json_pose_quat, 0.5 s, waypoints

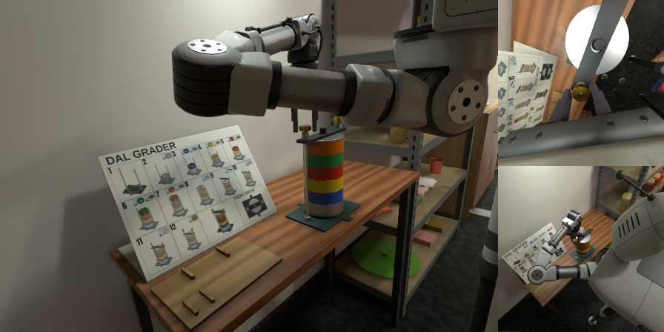R 525 -93 274, 0 0 -100, -90 -43 0, 36. Base. Camera 175 540 407, 63 -72 -30, -77 -63 -9
{"arm": {"position": [0.525, -0.093, 0.274], "rotation": [0.000, 0.846, -0.533, 0.001], "gripper": 0.036}, "base": [0.000, 0.000, 0.000]}

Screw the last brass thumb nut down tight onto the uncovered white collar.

{"arm": {"rotation": [-0.001, 0.995, -0.100, 0.000]}}
